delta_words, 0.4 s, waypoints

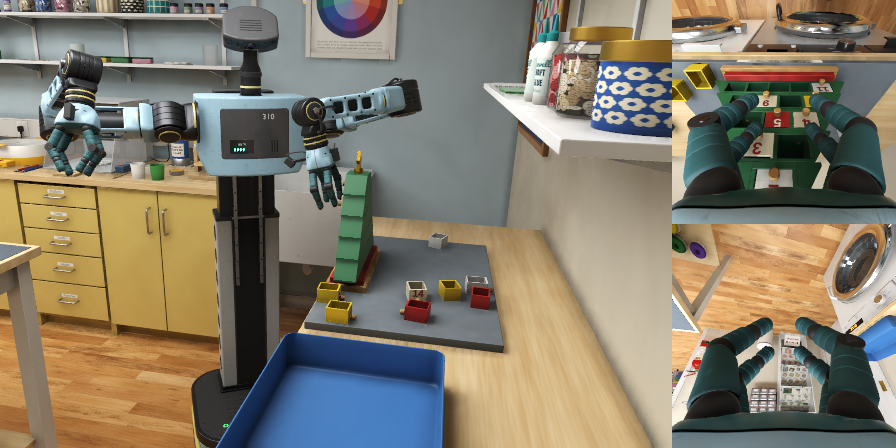R -548 237 1121, 1 91 -42, 100 0 2, 22, tips 18 -19 131, 19 20 131, -19 19 131, -19 -19 131. L -7 342 1309, 26 96 -6, 21 0 98, 51, tips 19 34 131, 19 -34 131, -19 -33 131, -19 33 131. Base. Camera 1417, 1 30 95, 100 -2 0

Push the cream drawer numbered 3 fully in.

R right 0 tipaway 0 open 1r500500500 L right 7 near 2 tipaway 0 close 1t500500500i500500500m500500500r500500500 B500500500
